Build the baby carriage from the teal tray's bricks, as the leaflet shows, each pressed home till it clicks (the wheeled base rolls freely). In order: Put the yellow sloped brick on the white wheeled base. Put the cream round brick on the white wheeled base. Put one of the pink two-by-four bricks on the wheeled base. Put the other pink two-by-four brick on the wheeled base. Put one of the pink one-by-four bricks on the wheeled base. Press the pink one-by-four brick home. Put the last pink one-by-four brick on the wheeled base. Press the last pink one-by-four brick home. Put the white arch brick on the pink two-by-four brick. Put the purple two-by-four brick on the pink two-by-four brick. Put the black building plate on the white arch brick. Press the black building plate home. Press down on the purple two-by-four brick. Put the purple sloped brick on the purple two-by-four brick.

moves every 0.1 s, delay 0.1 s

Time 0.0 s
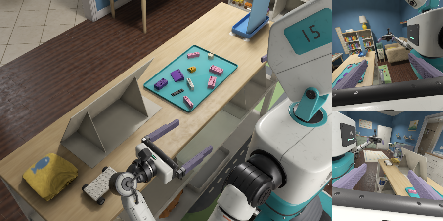C547 R604704492414512450449499586128e692740474 L523698410574507567567500426128e513741322

hold
B502500495
B506500483
B512500467
B518499453
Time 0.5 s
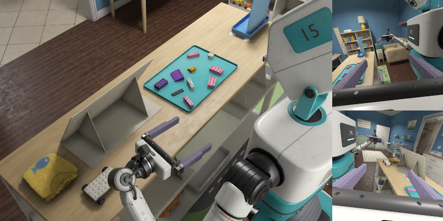C547 R607704494412512454454498589128e695740472 L523698417577507563563500423128e508741329

R501500501 L500500502 B522499442
B524499434
B525498431
B525498433
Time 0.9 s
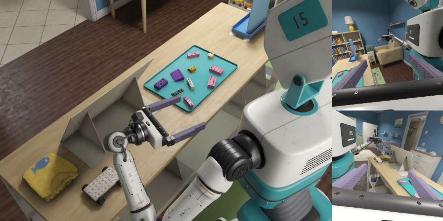C547 R622703501405512472472498596128e703740463 L524698441588507547547500412128e492741359

B523499439
B518499449
B513499462
R500500499 B508500478
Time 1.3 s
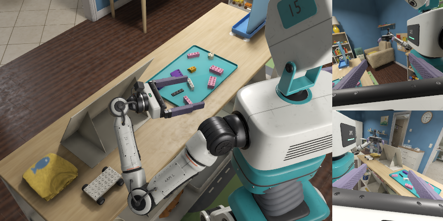C547 R635704505402512487487499599128e709740454 L528698461594507532533500405128e484741384

L500500499 B503500494
R498500499 B500500507
B499500516
B500500525
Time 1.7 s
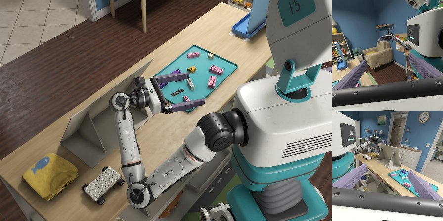C547 R633704506402512486486498599128e708740455 L528697461594507534534500406128e484741384

R499500501 L499500500 B500500533
L499500499 B500500541
B500500549
B500500557
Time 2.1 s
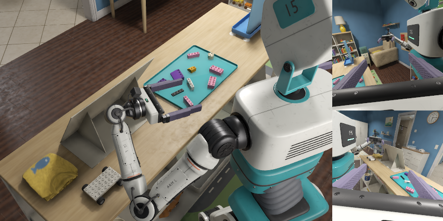C547 R621704509404512474474498597128e702740468 L522697452589507545545500411128e488741370

B500500563
R499500500 B500500568
B500500572
B500500576
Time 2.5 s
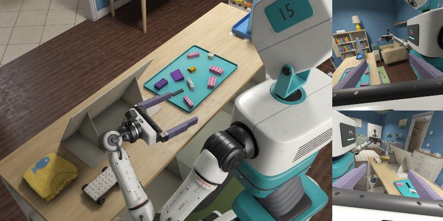C547 R600704512411512455455499589128e688740488 L515698435578507562562500422128e499741348

L500500499 B500500579
R500500500500500500500 B500500581
B500500581
L500500500500500500500 B500500580
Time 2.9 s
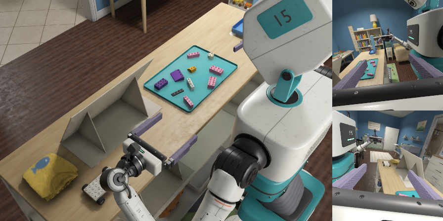C547 R575704509425512435434499575128e666740508 L511698414560507579580500439128e517741325

B500500579
B500500577
B500500573
B500500568
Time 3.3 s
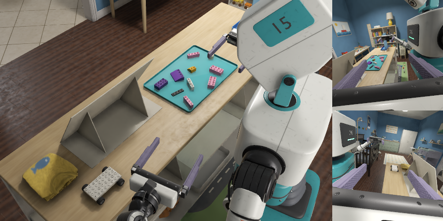C547 R552704501442512419418499558128e641740520 L512698393540507591592500460128e539741309

B500500563
L500500501 B500500557
B500500550
B500500542
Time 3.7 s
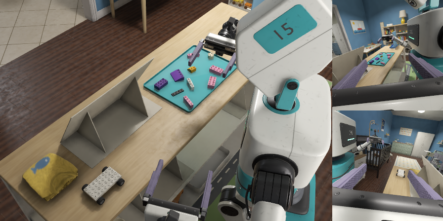C547 R537704491458512410410499543128e621740526 L517698378523507597597500477128e557741300

R501500501 B500500534
B500500526
B500500517
L499500501
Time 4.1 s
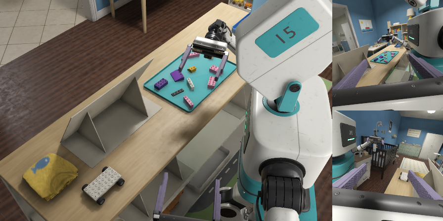C547 R531704486465512407406499535128e611740527 L519698371515507599599500485128e566741296

hold
hold
hold
hold
R491494503502501499500
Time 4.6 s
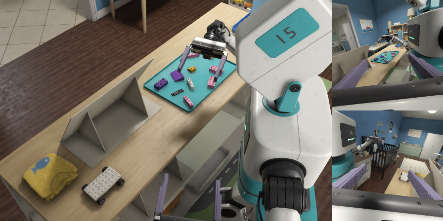C547 R531704486465512407406499535128e611740527 L519698372515507599599500485128e566741296

R480487506504503498500
R465481511508506497500
R456478516511508495500
R458481518511509495500
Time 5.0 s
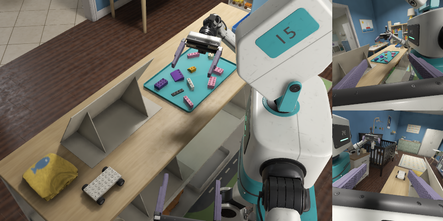C547 R520698489461522411408499540128e603726539 L519697372515507599599500485128e566741296

R465486516510508495500
R469489515509508495500
R470490516509509495500
R470490516509509495500e474479504
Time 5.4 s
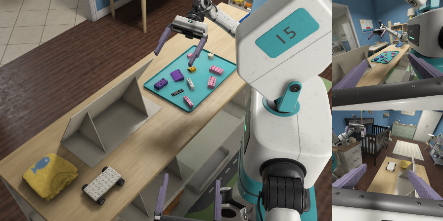C547 R505692497454539420413500550128e596707546 L519698372515507599599500485128e566741296

R470491517509508494500e464488499
R471492516509508494500
R468491518510509493500
R462489522512510491500
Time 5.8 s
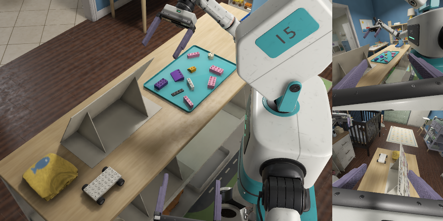C547 R492688504450553432420500560128e579701545 L519698372515507599599500485128e566741296

R456487526513511490500
R453487528512511490500
R454487528511510491500
R462490523508508493500
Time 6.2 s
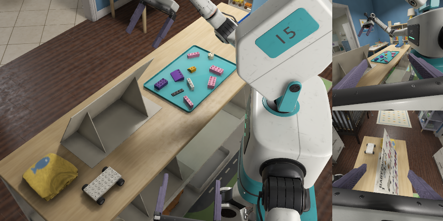C547 R473682516451571450430501571128e556684536 L519698372515507599599500485128e566741296

R473493516505505496500
R486497509503503499500
R495499504
hold
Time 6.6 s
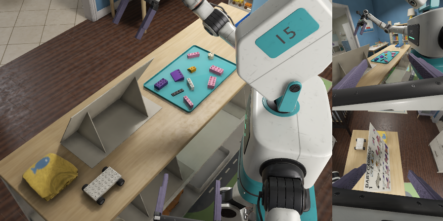C547 R464680522452577458434501575128e550676530 L519698371515507599599500485128e566741296

hold
R509507502501497499500
R521515506501494499500
R534524513502488498500e524513519
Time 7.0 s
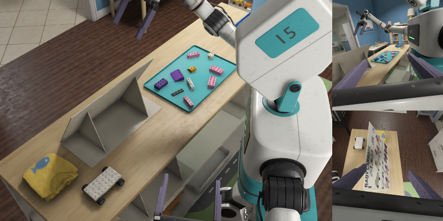C547 R467682523454578457432500573128e553679533 L519698371515507599599500485128e566741296

R545532520504483497460e530509522
R550537524505478496460e531502520
R549540527506474495460e526498513
R545538529507473496460e518492509
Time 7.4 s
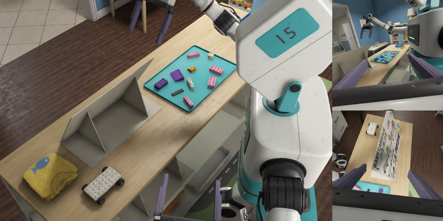C547 R486696531470583452415499552111e566681541 L519697371515507599599500485128e566741296

R540535529507474497460e513490506
R538534531507473497460e510488502
R538536534508471498500e508489501
R538538537509470499500e508494502
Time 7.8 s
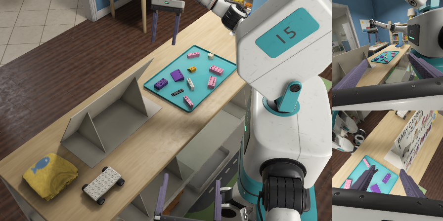C547 R504712544493588453401500514054e571677543 L519698371515507599599500485128e566741296

R539540540510470500500e510502505
R539541541510470501500e517508506
R538542541509471502500
R536543539507474503500
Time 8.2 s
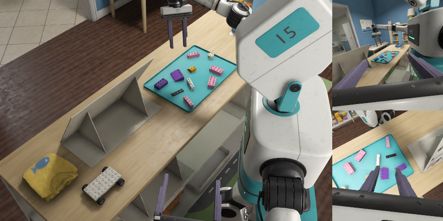C547 R521729561511594467405500469048e578679545 L519698372515507599599500485128e566741296

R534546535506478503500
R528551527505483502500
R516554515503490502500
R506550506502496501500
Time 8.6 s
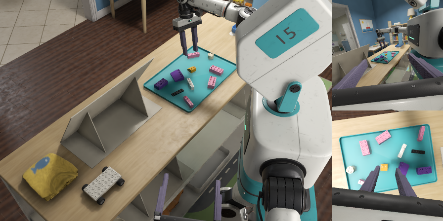C547 R535750575516596478418500442048e587686548 L519697372515507599599500485128e566741296

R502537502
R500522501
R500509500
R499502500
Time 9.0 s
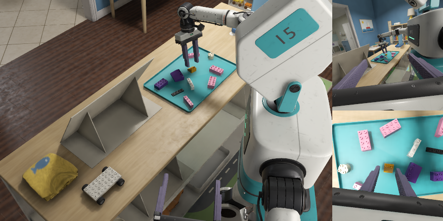C547 R536765576516597479419500441048e587689548 L519697372515507599599500485128e566741296

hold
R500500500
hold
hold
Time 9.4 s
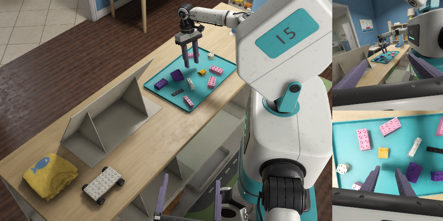C547 R535765576515597479419500441048e587689548 L519698371515507599599500485128e566741296

R509496494497498498500
R518494488494496496500
R520498486493495495500
R518503486494495495500
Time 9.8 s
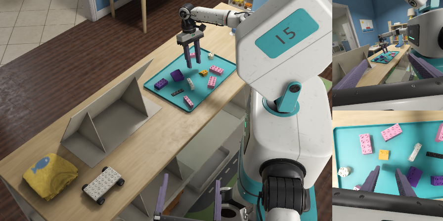C547 R540763572520595475422500438048e589689548 L519697371515507599599500485128e566741296

R511504492
R504501497
hold
hold
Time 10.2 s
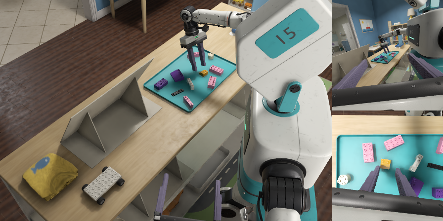C547 R544764569524593472424500435048e591690548 L519698371515507599599500485128e566741296

hold
R505496498
R510493495499499499500
R513496493
R512502493
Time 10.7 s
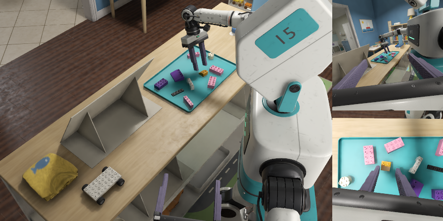C547 R547763568525593472424500435048e595689549 L519697371515507599599500485128e566741296

R509503496
hold
hold
hold
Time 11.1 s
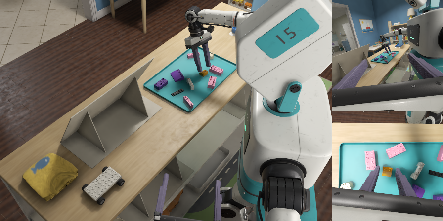C547 R550763566525593471424500435048e597689549 L519698371515507599599500485128e566741296

R500506500
R500512500
R500514500
R500513500
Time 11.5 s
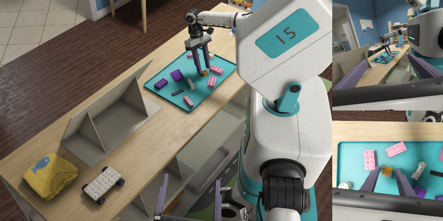C547 R550767566525592471424500435048e597690549 L519698372515507599599500485128e566741296

R500508500
hold
hold
R500500500500500501460
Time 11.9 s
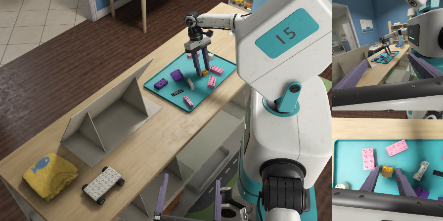C547 R550769566525592471424500435048e596690549 L519698371515507599599500485128e566741296

R500500501500500501460
R500500500500500500460
hold
R500500500
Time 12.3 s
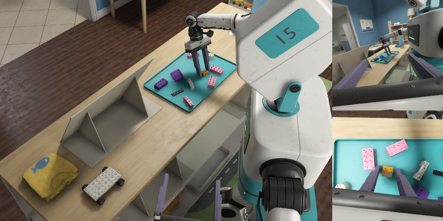C547 R550770566524593471424500435033e596690549 L519698371515507599599500485128e566741296

R500500500500500500467
hold
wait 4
R500489500
R500477497
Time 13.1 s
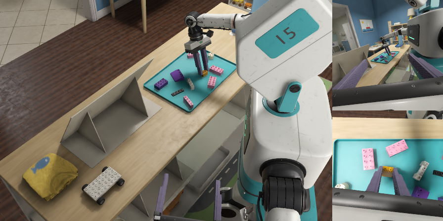C547 R550769566525593471424500435030e597690549 L519698372515507599599500485128e566741296

R499469483500502500500
R498467465500505500500
R497475450500508500500
R494486440499510499500
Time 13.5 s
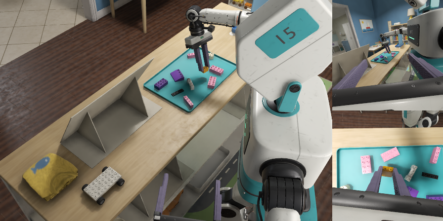C547 R549756556522593472421500439030e605688548 L519698372515507599599500484128e566741296

R491494436498511499500
R488498435498512500500
R485499435498513500500
R483500436498514500500
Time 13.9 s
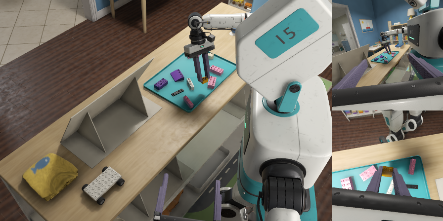C547 R544754529518593468412500452030e607688548 L519697372515507599599500484128e566741296

R480501437498515500500e485497501
R477500437499515500500e479495501 Le502498501
R473500439499516500500e471497499
R470500440499517501500e466498498
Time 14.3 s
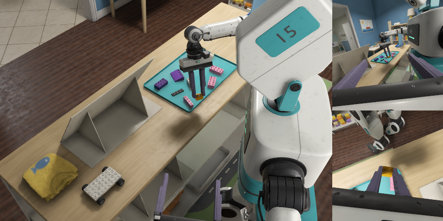C547 R535754502511593465404501473030e597687549 L519698372515507599599500485128e566740296

R468500441498517501500e459496495
R466500443499517501500e455494493
R463500445499517500500
R460500446499517501500
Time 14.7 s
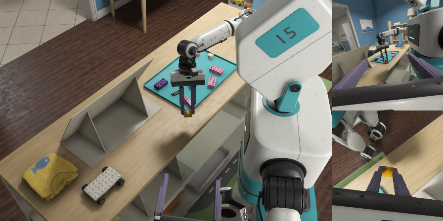C547 R521753478501593463400500497030e578685546 L519697372515507599599500485128e566741296

R458500448499517501500
R457500449499517501500e448495474
R455500451499516501500e449492468
R453500453499516501500
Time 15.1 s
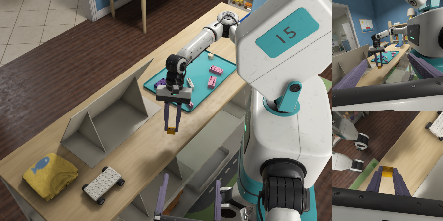C547 R503753456492593464402501522030e555683535 L519698372515507599599500485128e566741296

R451500455499516501500
R450500455499515501500
R449501456500514501500
R448501458500514501500
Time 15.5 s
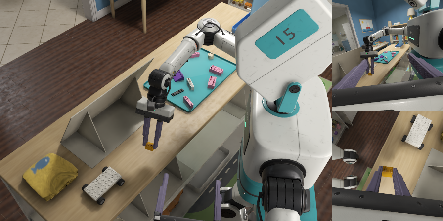C547 R482753437485593466410501543030e536682516 L519697372515507599599500485128e566741296

R448501459499513502500
R448502461499512502500
R450506464500510501500
R456510468500508501500
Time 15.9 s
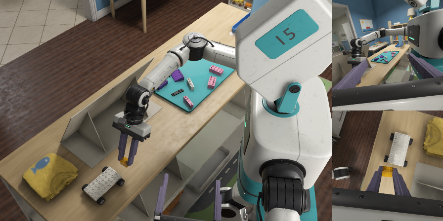C547 R460754420479593469419501558030e524684492 L519697372515507599599500485128e566741296

R469514478500506502500
R481514488500504502500
R491510495
hold
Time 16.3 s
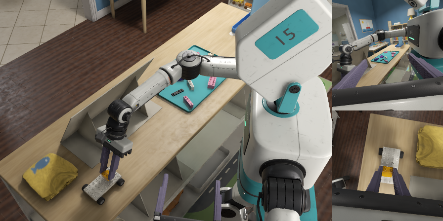C547 R448759412476593471423500564030e522689480 L519698372515507599599500485128e566741296

hold
hold
R498503500
R497506500
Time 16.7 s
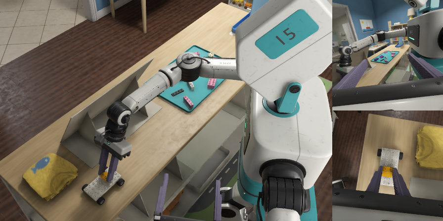C547 R448760412475593471424500564030e522689479 L519698371515507599599500485128e566741296

R498508500
R500507500
R501507500
R502509501501500499500
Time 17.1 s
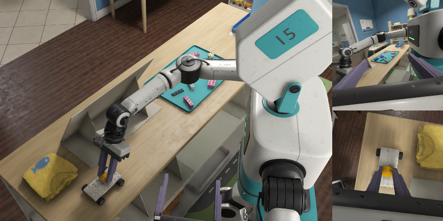C547 R447762412475592471424500564030e522690479 L519697372515507599599500485128e566741296

R502511501
R502512500
hold
hold
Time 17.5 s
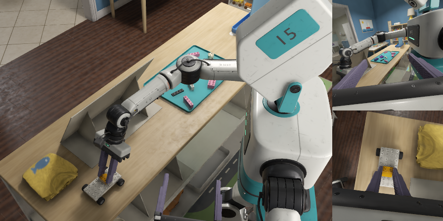C547 R447763412475593471424500565030e522691478 L520697372515507599599500485128e566741296

hold
R501506500
R500501500500500500510
R500500499
